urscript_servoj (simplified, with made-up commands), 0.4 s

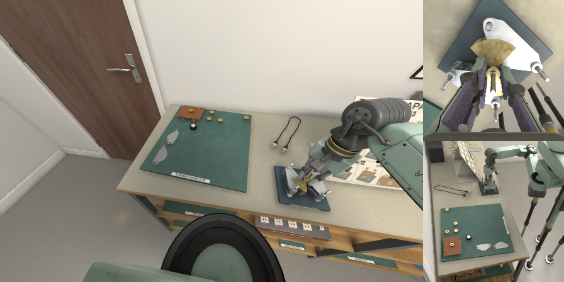R joints 107 100 -73 123 -72 98 -110, 500 -268 77, 0 0 -100, -79 -62 0, 18. Torso joints 586. Base. Camera 234 12 494, 67 10 -74, 15 -99 0
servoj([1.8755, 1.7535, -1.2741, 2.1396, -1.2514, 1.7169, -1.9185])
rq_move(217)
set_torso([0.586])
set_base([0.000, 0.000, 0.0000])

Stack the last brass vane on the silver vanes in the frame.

servoj([1.8758, 1.7526, -1.2756, 2.1409, -1.2530, 1.7158, -1.9182])
rq_move(196)
